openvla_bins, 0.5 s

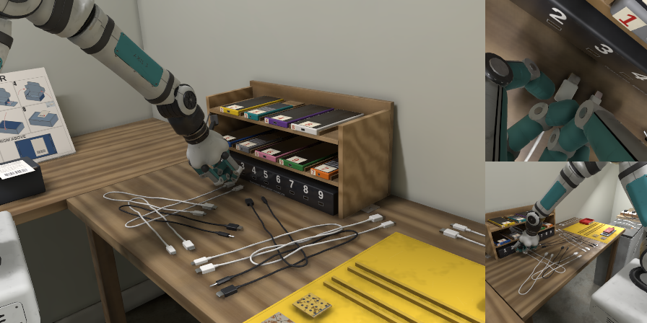R -41 47 1171, 41 70 58, 37 46 -81, 23, tips 0 -30 133, -21 6 91, 9 11 130, 15 0 115, 10 -10 116. Base. Camera 459, -7 -94 -34

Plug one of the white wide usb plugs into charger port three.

130 139 140 125 130 128 14 128 128 128 128 128 128 128 128 128 128 128 128 128 128 128 128 128 128
